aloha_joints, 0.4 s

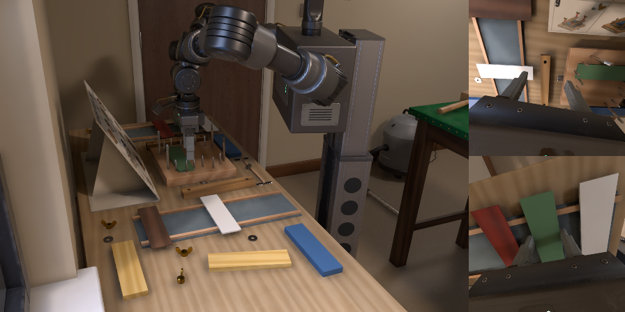R joints 106 41 -123 114 -64 2 53, 473 -304 27, 0 0 -100, -96 -29 0, 51. L joints 123 37 -119 126 -68 17 2, 440 259 150, 0 0 -100, 12 -99 0, 74. Torso joints 718. Base. Camera 412 1408 661, -8 -90 -42, -100 8 2
[2.155, 0.651, -2.086, 2.192, -1.189, 0.291, 0.027, 0.67, 1.852, 0.715, -2.155, 1.990, -1.123, 0.037, 0.925, 0.46, 0.718, 0.000, 0.000, 0.000]

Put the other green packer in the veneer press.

[2.155, 0.654, -2.086, 2.192, -1.189, 0.290, 0.025, 0.67, 1.907, 0.695, -2.118, 2.037, -1.166, 0.086, 0.991, 0.37, 0.718, 0.000, 0.000, 0.000]
